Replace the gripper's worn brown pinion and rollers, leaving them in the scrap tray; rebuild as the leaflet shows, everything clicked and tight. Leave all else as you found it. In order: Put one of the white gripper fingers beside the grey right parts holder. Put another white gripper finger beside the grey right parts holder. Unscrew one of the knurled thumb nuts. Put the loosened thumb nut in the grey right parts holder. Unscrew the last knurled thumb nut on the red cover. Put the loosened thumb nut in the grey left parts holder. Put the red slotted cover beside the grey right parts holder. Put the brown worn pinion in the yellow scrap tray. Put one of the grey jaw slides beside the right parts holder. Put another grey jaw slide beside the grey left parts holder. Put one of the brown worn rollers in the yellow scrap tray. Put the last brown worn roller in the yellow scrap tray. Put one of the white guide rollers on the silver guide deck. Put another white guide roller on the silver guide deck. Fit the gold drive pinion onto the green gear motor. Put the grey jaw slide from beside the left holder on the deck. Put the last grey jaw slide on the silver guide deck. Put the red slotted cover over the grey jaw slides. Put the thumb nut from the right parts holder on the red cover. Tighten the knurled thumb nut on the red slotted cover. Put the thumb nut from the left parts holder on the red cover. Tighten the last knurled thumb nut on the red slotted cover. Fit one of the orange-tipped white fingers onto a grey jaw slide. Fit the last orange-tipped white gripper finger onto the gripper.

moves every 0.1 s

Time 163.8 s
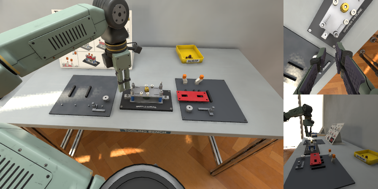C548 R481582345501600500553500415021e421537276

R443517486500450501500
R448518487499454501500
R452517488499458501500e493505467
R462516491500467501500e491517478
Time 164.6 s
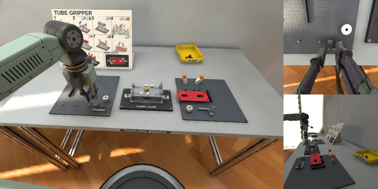C548 R449595338501600500600499495021e414543255

hold
hold
R499505500
R499510500
R499516500
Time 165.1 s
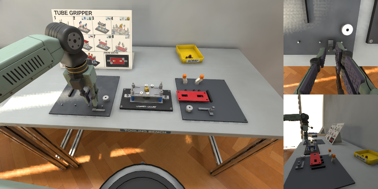C548 R449596338500600500600500494021e414544255

R500517500
R500515500
R501510500
R500505500
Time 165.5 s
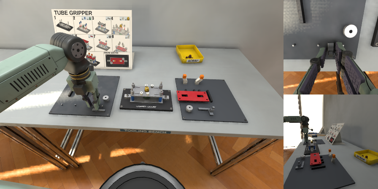C548 R449602338500600500600500494021e413546255

hold
hold
hold
R500500500500500500486
hold
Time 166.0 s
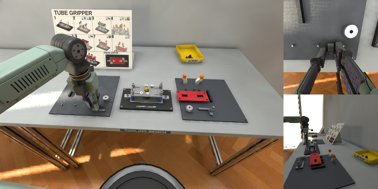C548 R449603338500600500600500494019e413546255

hold
hold
hold
hold
